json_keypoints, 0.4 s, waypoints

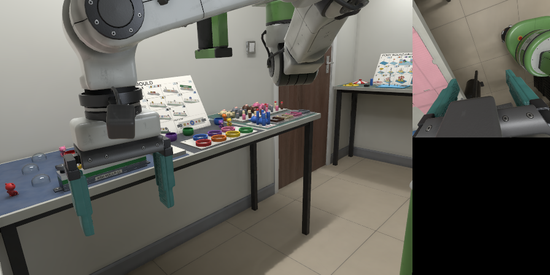R 123 532 987, 0 0 -100, 0 -100 0, 94. Base. Camera -223 617 1171, 82 -50 -27, -53 -84 -7
{"arm": {"points": [123.2, 532.0, 1106.7, 123.3, 589.0, 986.7, 123.3, 475.0, 986.7]}, "base": [0.0, 0.0, 0.000]}

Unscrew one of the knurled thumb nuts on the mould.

{"arm": {"points": [123.3, 532.1, 1115.4, 123.4, 589.1, 995.4, 123.3, 475.1, 995.4]}}
